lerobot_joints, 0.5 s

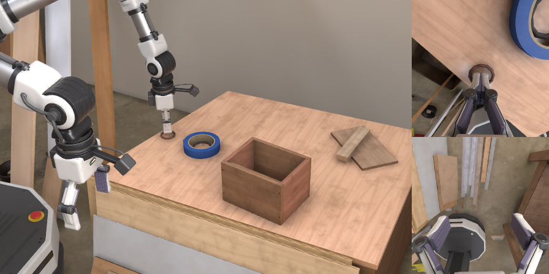R joints 131 0 62 0 -68 0, 679 -248 315, 0 0 -100, 0 -100 0, 96. L joints 121 36 100 -50 -23 41, 493 458 27, 0 0 -100, 44 -90 0, 0. Torso joints 303. Camera 1198 -926 986, -32 77 -54, 93 35 -5
{"right_j1.pos": 130.8, "right_j2.pos": 0.0, "right_j3.pos": 62.2, "right_j4.pos": -0.1, "right_j5.pos": -68.5, "right_j6.pos": 0.0, "right_grip.pos": 100, "left_j1.pos": 120.6, "left_j2.pos": 36.3, "left_j3.pos": 99.8, "left_j4.pos": -49.6, "left_j5.pos": -22.9, "left_j6.pos": 40.9, "left_grip.pos": 0, "t1.pos": 303.0}

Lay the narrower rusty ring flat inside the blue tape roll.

{"right_j1.pos": 130.8, "right_j2.pos": 0.0, "right_j3.pos": 62.1, "right_j4.pos": -0.1, "right_j5.pos": -68.6, "right_j6.pos": 0.0, "right_grip.pos": 100, "left_j1.pos": 118.1, "left_j2.pos": 35.7, "left_j3.pos": 98.6, "left_j4.pos": -47.9, "left_j5.pos": -21.3, "left_j6.pos": 39.6, "left_grip.pos": 0, "t1.pos": 303.0}
